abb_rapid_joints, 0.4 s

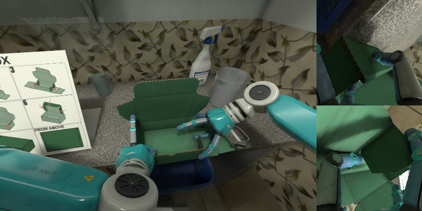R joints 12 16 -19 82 64 -80 -82, 371 -118 28, -9 70 -70, -7 70 71, 80, tips 0 -21 121, 72 0 121, 0 73 124, -62 0 124. L joints 34 15 -93 103 -11 -99 20, 316 61 41, 70 11 -71, -17 99 -2, 18, tips 0 15 123, 95 0 109, 0 -17 123, -96 0 109. Torso joints 647. Base. Head 0 45. Camera 157 0 383, 71 0 -71, 0 -100 0
T_ROB_R: MoveAbsJ [12.2,16.3,-19.5,82.2,64.2,-80.0,-81.6], vmax, fine, tool0;
T_ROB_R: g_MoveTo 80.4;
T_ROB_R: Set_thumb [0.0,-21.1,121.1];
T_ROB_R: Set_index [71.9,0.0,121.2];
T_ROB_R: Set_middle [0.0,72.8,123.6];
T_ROB_R: Set_ring [-62.0,0.0,124.4];
T_ROB_L: MoveAbsJ [33.6,15.2,-92.7,102.7,-11.4,-98.9,19.5], vmax, fine, tool0;
T_ROB_L: g_MoveTo 18.0;
T_ROB_L: Set_thumb [0.0,14.8,123.1];
T_ROB_L: Set_index [95.3,0.0,109.1];
T_ROB_L: Set_middle [0.0,-16.5,122.9];
T_ROB_L: Set_ring [-96.1,0.0,108.5];
Set_torso [646.5];
Set_base [0.0,0.0,0.0];
Set_head [0.1,44.9];

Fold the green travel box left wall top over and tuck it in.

T_ROB_R: MoveAbsJ [12.3,16.3,-19.5,81.8,64.1,-79.9,-81.9], vmax, fine, tool0;
T_ROB_R: g_MoveTo 83.0;
T_ROB_R: Set_thumb [0.0,-23.6,122.8];
T_ROB_R: Set_index [56.0,0.0,126.1];
T_ROB_R: Set_middle [0.0,73.1,123.4];
T_ROB_R: Set_ring [-47.4,0.0,125.9];
T_ROB_L: MoveAbsJ [33.6,15.3,-92.7,102.6,-11.3,-98.7,19.5], vmax, fine, tool0;
T_ROB_L: g_MoveTo 1.9;
T_ROB_L: Set_thumb [0.0,14.7,123.0];
T_ROB_L: Set_index [95.7,0.0,109.1];
T_ROB_L: Set_middle [0.0,-11.5,121.9];
T_ROB_L: Set_ring [-96.0,0.0,108.6];
Set_base [-0.1,0.0,0.0];
